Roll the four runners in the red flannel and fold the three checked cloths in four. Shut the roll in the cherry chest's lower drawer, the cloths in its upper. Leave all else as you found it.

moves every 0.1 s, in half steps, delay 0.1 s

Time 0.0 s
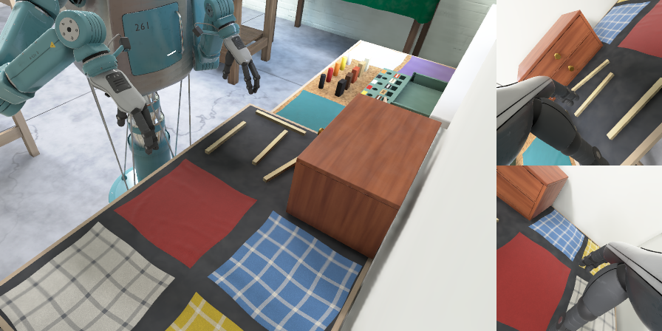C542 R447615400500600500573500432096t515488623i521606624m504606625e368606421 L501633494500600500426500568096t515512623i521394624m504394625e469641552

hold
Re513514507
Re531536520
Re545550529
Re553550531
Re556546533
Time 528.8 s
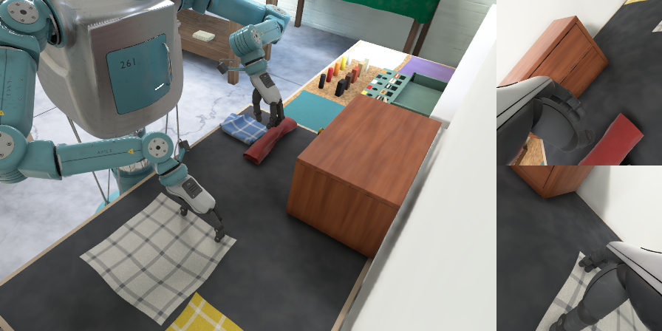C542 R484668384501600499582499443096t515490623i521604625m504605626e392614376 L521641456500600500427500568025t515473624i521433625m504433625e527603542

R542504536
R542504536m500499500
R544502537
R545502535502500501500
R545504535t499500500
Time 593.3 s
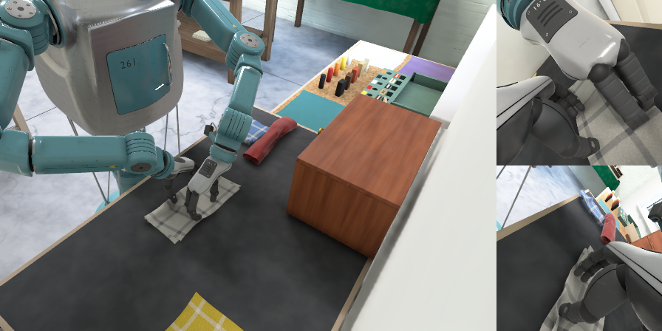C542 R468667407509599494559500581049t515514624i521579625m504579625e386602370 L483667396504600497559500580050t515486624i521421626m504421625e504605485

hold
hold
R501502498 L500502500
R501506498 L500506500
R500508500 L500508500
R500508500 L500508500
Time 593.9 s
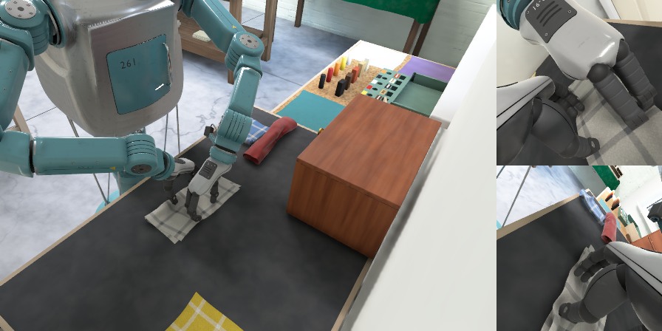C542 R469668407509599494559500580049t515514624i521579625m504579625e386603370 L483668396504600497559500581050t515486624i521421625m504421625e504605485

R500508500 Li500499500
hold
R501508498
Ri500502500 Lt500499500
hold
Ri500502501
Li500498500
Rt500505500i500496500m500495500 Lt500495500i500505500m500504500
R500508500i500495500
Rt500505500i500495500m500495500 Lt500495500m500505500
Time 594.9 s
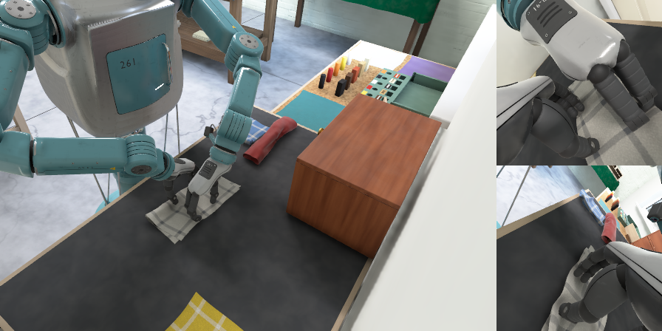C542 R469668407509599494559499581046t515516624i521577625m504576625e386603371 L483668396503600496559501581047t515485624i521423625m504423625e504606485

Rt500504500i500495500m500495500 Lt500496500i500505500m500504500
Rt500504500i500495500m500495500 Lt500496500i500505500m500504500
Rt500504500i500495500m500495500 Lt500496500i500505500m500504500
Rt500504500i500495500m500495500 Lt501496500i500505500m500504500
Rt500504500i500495500m500495500 Lt501496500i500505500m500504500
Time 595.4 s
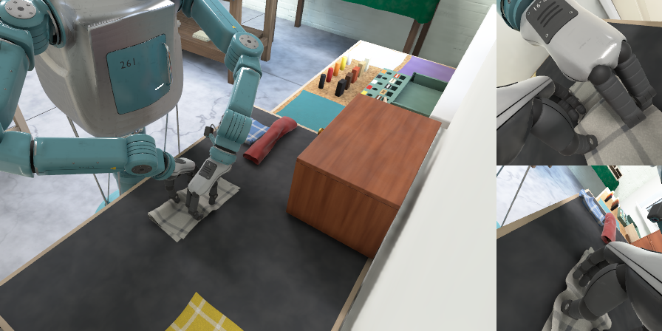C542 R469668408509599494559499580035t515520624i521573625m504569625e386603371 L483668396503600496559501581036t514480624i521429625m504429625e504606485

Rt500504500i500495500m500495500 Lt501495500i500505500m500504500
Rt500505500i500495500m500495500 Li500505500m500504500
Rt500505500i500495500m500495500 Lt500495500i500505500m500504500
Rt500505500i500494500m500495500 Lt500495500i500505500m500504500
Rt500505500i500494500m500495500 Lt500495500i500505500m500504500
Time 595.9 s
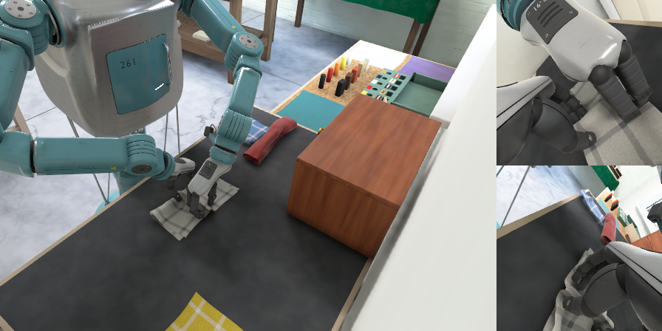C542 R469668408509599494559499580023t515526624i521567626m504561625e386603371 L483668396503600496559501581025t515475624i521435625m504435625e504605485

Rt500505500i500494500m500495500 Lt500495500i500505500m500504500
Rt500505500i500498500m500495500 Lt500495500i500506500m500505500
Rt500506500m500495500 L502508501t500495500i500506500m500505500
Rt500506500m500495500 Lt500495500i500506500m500505500
Rt500506500m500495500 Lt500494500i500507500m500505500
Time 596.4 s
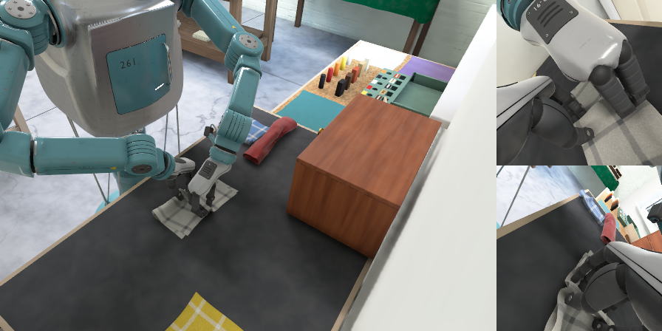C542 R469668408509599494559499580011t515532625i521564626m504553625e386603371 L483668396503600496559501581011t515469625i521443626m504442625e504605485

Rt501507500m500495500 Lt500494500i500507499m500505500
Rt501507499m500495499 Lt500494500i500508498m500505500
Rt501505499i500497499m500498499 Lt500493500i500507498m500506500
Rt501510497i500492498m500495498 Lt500498499i500503499m500506499
Rt501515495i500489497m501494497 Lt500494499i499504499m500503499
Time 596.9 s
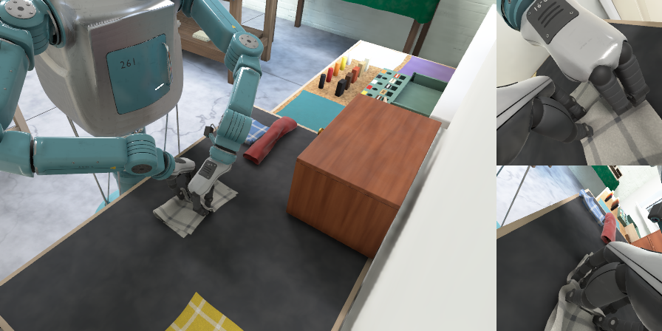C542 R469668407509599494559499580007t515535625i521563626m504551626e386603371 L483668396503600496559501581002t515465626i522448626m504447627e504605485

Rt502517494i500489497m501493496 Lt501488497i499507498m500504498
Lt501483495i499510496m501505497
Lt502480493i499513495m501506496
hold
L500510500m500507497
Lt501481494i497512495
R500510500
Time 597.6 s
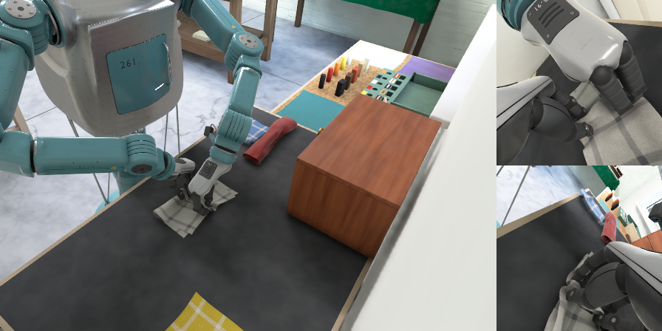C542 R469668407509599494559500580003t515537625i521558625m504551626e386603371 L483668396504600497559501581001t515464626i522448626m504448626e504605485

L498510499
hold
R499510502
L501510498
hold
hold
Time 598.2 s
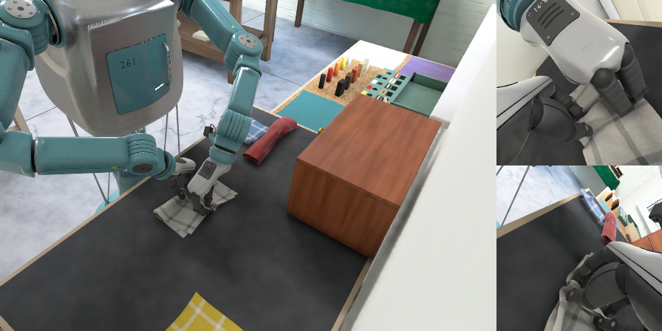C542 R469668408509599493559500580003t515536625i521558625m504551626e386603371 L483668396504600497559500581001t515464626i520448626m504448626e503605484

R499510502 L500510500
L499510497
R501508503
hold
hold
L500510500
R499510502
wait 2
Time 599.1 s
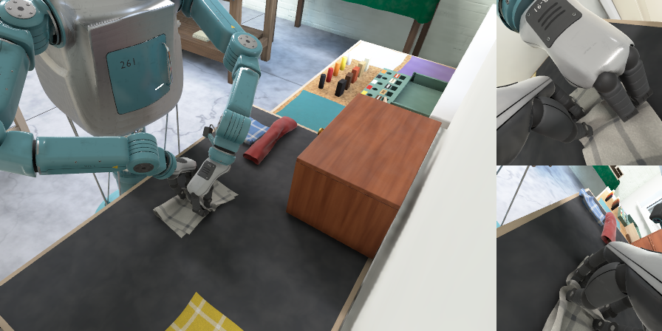C542 R470668408509599493559500580003t515536625i521558625m504551626e387603371 L483668395504600497559500581001t515464626i520448626m504448626e503605484

hold
R497504501 L500504500
R497498501 L500500500
R500488500 L501488498
R500478500 L500478500
R500472500 L500470500
R500470500 L500468500
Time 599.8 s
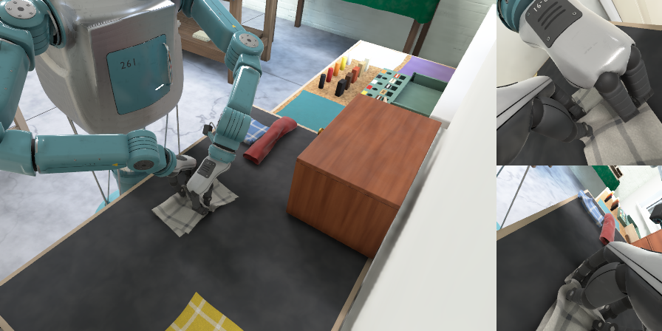C542 R470665408509599494559500581002t515537625i521558625m504551626e387602370 L482665395504600497559500580001t515464626i520448626m504448626e504604484

R500470500 L501470498
R500472500 L500474500
R500478500 L500478500
R500486500 L500486500
R500494500 L500494500
